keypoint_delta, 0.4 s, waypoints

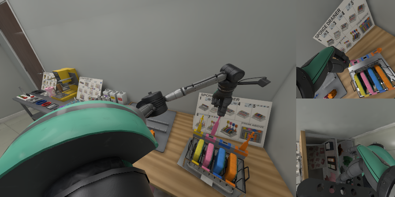R 149 719 -264, 11 9 99, 71 69 -14, 96, tips 15 -12 123, 21 106 124, 4 106 125, -13 107 122, -28 104 102. L 364 330 406, -15 94 -30, -53 -33 -78, 0, tips 17 -47 123, 25 -54 125, 6 -47 123, -10 -43 57, -22 -42 51. Base. Head 63 28. Camera 1420, -2 49 87, 100 4 0

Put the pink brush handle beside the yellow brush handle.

R500500500499500499500500500t500500500i500500500m500500500r500500500l500500500 L491502493495498497503501501t500493498i498507498m500501500r500500500l500500501 B500500500 E499500
